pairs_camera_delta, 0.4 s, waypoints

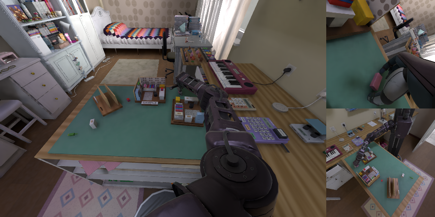R 128 -127 830, 26 64 72, -17 -71 69, 32, tips 12 8 104, 12 70 105, 6 37 62, -8 34 55, -18 33 50. Base. Head -38 46. Camera 532, 0 -69 -72

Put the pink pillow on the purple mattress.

position x=+0 y=+0 z=+0 grip=-9 thumb thumb_x=+1 thumb_y=+6 thumb_z=+0 index index_x=+1 index_y=-7 index_z=+0 middle middle_x=+0 middle_y=+0 middle_z=+0 ring ring_x=+0 ring_y=+0 ring_z=+0 little little_x=+1 little_y=+0 little_z=-1 | base forward=+0 left=+0 turn_left=+0.0
